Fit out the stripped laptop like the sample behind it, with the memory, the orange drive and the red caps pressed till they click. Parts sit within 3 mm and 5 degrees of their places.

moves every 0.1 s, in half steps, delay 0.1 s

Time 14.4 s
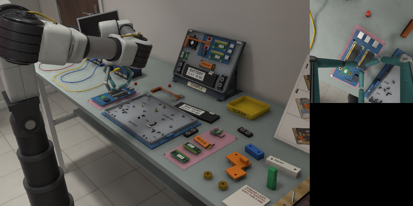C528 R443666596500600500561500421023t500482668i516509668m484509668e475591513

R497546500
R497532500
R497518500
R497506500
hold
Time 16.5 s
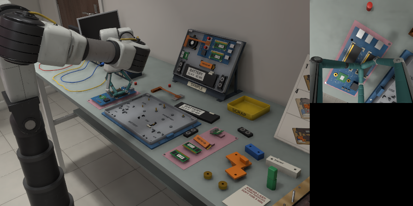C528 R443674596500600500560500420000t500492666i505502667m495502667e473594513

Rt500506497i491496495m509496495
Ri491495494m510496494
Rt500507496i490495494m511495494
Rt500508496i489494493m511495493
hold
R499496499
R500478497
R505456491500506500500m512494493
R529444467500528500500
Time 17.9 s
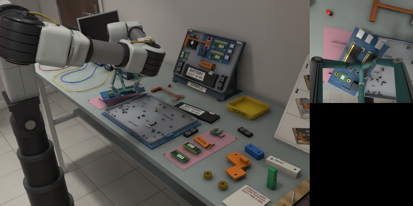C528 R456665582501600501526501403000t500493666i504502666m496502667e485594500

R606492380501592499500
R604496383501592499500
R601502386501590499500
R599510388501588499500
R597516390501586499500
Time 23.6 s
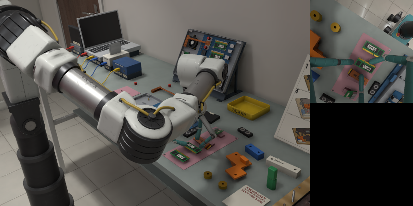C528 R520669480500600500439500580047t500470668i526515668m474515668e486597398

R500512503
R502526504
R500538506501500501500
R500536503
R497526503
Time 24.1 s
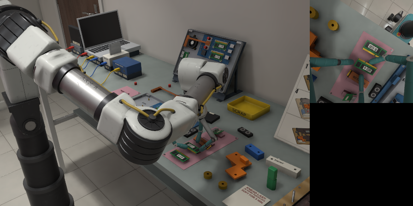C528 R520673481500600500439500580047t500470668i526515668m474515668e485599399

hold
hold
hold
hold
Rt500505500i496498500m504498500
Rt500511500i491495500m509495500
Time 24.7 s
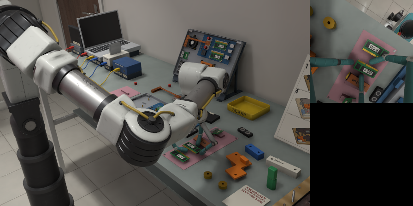C528 R520675481499600500439499580047t500470668i526515668m474515668e485600399

Rt500512500i489494500m510494500
Rt500502499i497499499m503498499
Rt500502497i496498497m505498496
hold
Rt500504499i495497498m506498498
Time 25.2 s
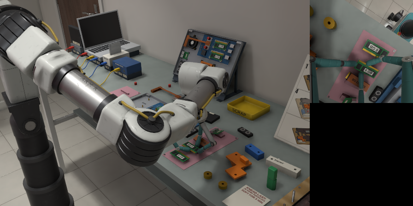C528 R520675481499600500439499580029t500479667i519510667m481510667e485600399

Rm505498499
hold
hold
R497476503500496500500
R495456511501486499500
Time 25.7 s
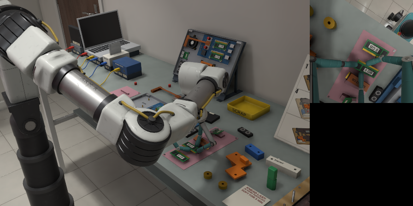C528 R520675481500600500439499580027t500482666i519510667m482510667e485600399

R488448530501460499500t500502499
R481458551500430497500
R477472567500408497500
R476482574500398497500
R475486576501394496500
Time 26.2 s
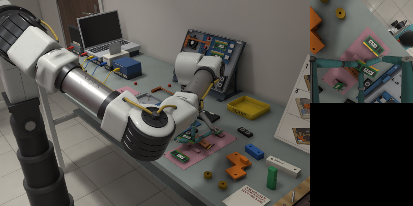C528 R518668487501600501419500558027t500482666i519509667m482509667e488599403

R473488577501392496500
R473490577501392496500
R473490577500392494500
R475492576498392496500
R473494577498392496500
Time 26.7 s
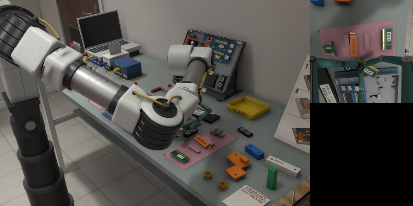C528 R514666503503600502401503483027t500482666i519509667m482509667e494600416

R473496577498392496500
R473498577500392494500
R473498577498392493500
R473500577498392493500
R475502576498392493500
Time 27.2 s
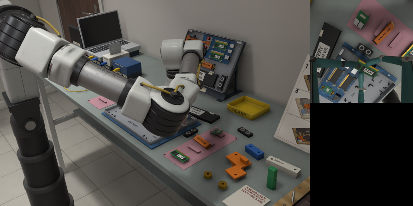C528 R510666517504600503432505427027t500482666i519509667m482509667e497600426

R475504576496392493500
R473506577497390492500
R473508577496392493500
R473510577496392493500
R476510574496396493500
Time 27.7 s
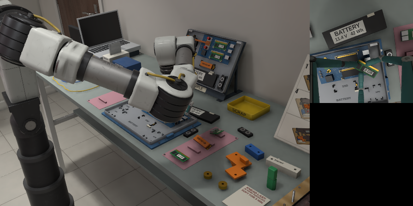C528 R505668533506600505506504400027t500482666i519509667m482509667e501598442

R479510566496406493500
R481508554497422494500
R488506536498450496500
R490502519500472497500
hold
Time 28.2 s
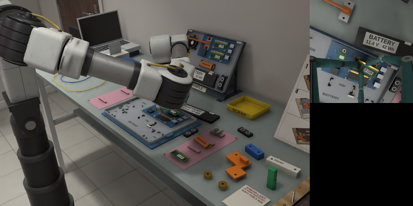C528 R502670544507600506555501417027t500482666i519509667m482509667e502596451

hold
hold
hold
R499502501
R497508503503498500500
R497512503
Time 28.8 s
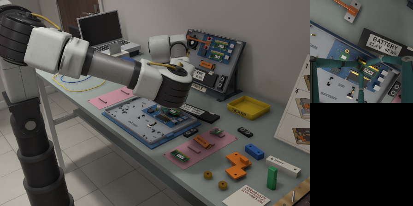C528 R502670545508600506559500420027t500482666i519509667m482509667e501596451

R497514503503498500500
hold
Ri496499499m504499498
R497500500t500501500i499500500m501500500
Rt500499500i501500500m499500500
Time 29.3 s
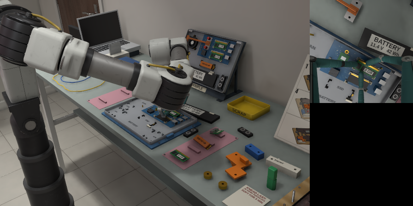C528 R502672545507599508560502420027t500482666i519509667m482509667e501597451

Rt500498500i501501500m499501501
Rt500497500i502501500m497501501
Rt500497500i503502500m497502501
R499498501t500495500i505503500m495503500
Rt500495501i503503500m496503500
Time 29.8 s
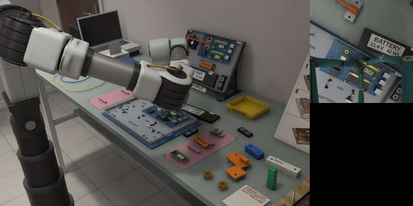C528 R502672545508599508560502420033t500478666i522511667m480511667e501597451

Rt500496501i501502500m496503500
Rm496503501
hold
Rm496502501
hold
Rm495502501
hold
Rm495502502
hold
Rt500502500i498499500m499500501
R498492496499500501500t500502499i497499499m501499500
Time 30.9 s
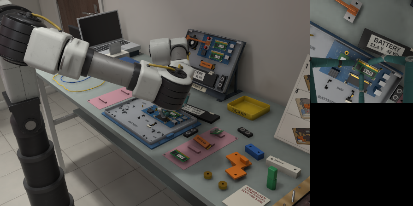C528 R502672546507599508560502420040t500474667i524513667m478513667e501597451

R498486493497500503500t500503499i496498499m503498499
R503486491494500506500t500504498i495497498m504497498
R504490490493500507500t500503499i497498499m503498499
R504494490492500506500t500500501i500500501m500500501
R505496489492500506500t500505502i496498502m504498502
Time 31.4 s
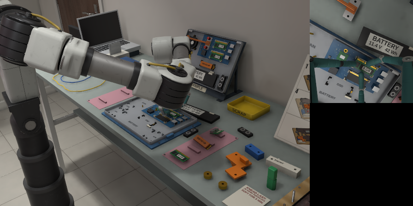C528 R503671544504600504560501420030t500478666i518511666m482511666e501596451

R505496489492500506500t500509502i497498502m503498502
R507498490493500507500t500504501i496498501m504498501
R504508493494500506500t500504500i496497500m504497500
R501518496t500502499i497498499m502499499
R499526499t500505497i495497497m504497497
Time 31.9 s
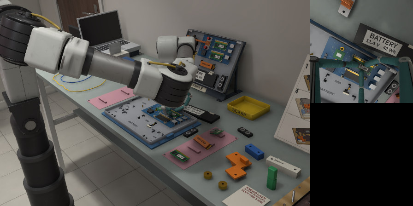C528 R504672542500600500560500420015t500487667i513507668m487507667e502596452

R497528500t500501500i499500499m501500499
R500526497t500501500i497498499m503498499
Rt500501501i497498499m504498500
hold
R500522494m502499501
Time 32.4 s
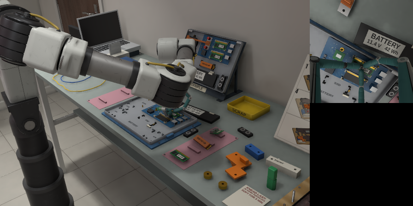C528 R503673542500600501561501420009t500490663i510506665m491505664e501596453

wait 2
R498524496
R498528496
R498532496
R500534494
R500534494
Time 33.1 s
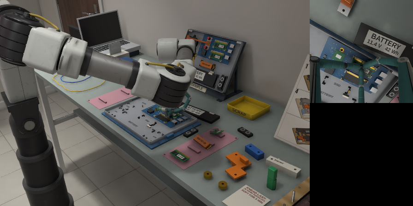C528 R503673542500600501561501420008t500491662i510506665m492505663e501597453

R500536494
hold
hold
hold
hold
R500498492500500497500
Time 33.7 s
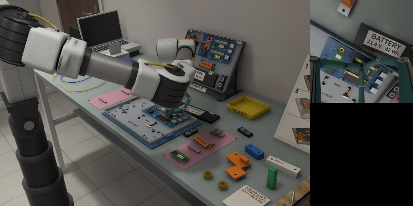C528 R503674542500600501561501420008t500491662i510507664m492505662e501597453

R498496479505500491500t500499504
R496488449519500474500t500498504i499499501m499500503
R491482414536500454500t500496504i502502501m496503503
R483474382548500438500t500492503i504505501m493505503
R482468366552498431500t500495503i503503502m496503502
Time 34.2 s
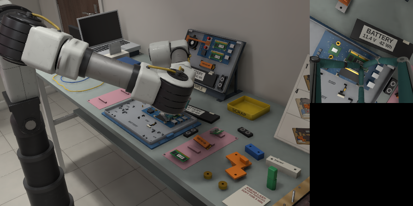C528 R505672536515598511560500420010t500487666i511506666m491504665e502596442

R480468356544498437500t500493501i506504501m491505502
R487470352530500448500t500498500i502501500m496505501
R488478353511500471500t500494499i506503500m493505500
R498490349489502495500t500499500i502501500m496507502
R504500357474502522500t500494500i506503500m493505501
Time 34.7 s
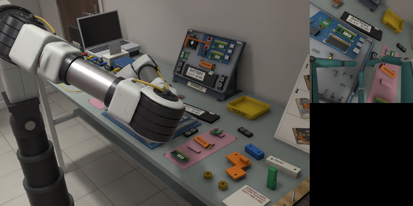C528 R504666506547583531560495420031t500478667i519511668m481511667e491588399

R510504365461502546500t500498500i502501500m498501500
R513508379456502563500t500493500i505503500m495503500
R515510395455502573500t500498500i502501500m499501500
R512516421463502564500t500496500i504502500m496502500
R507520446474500550500m498501500
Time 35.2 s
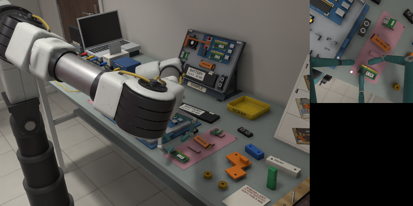C528 R505670482518598508561495421042t500472668i524513668m476514668e488578390

R499518469484500531500t500498500
R497512483
R497504494
hold
R497498500500500500500
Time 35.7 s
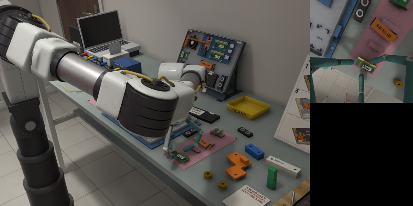C528 R504673476500600499561499421046t500470668i526515668m475515668e490579392

hold
hold
R496486504501500499500
R496472507
R496470507504500498500
hold
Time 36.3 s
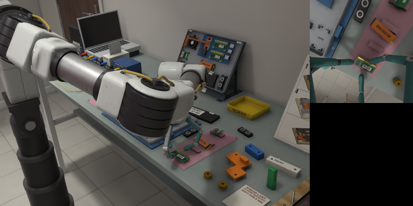C528 R504671476500600499561499421046t500470668i526515668m475515668e489578391

hold
R497494503500500500500
hold
hold
R497512503
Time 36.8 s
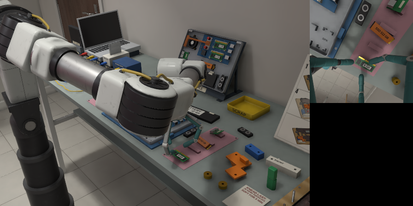C528 R504669477500600500561500421046t500470668i526515668m475515668e489577391

R499526504500502500500
R499536504
R500536503
hold
R497514500
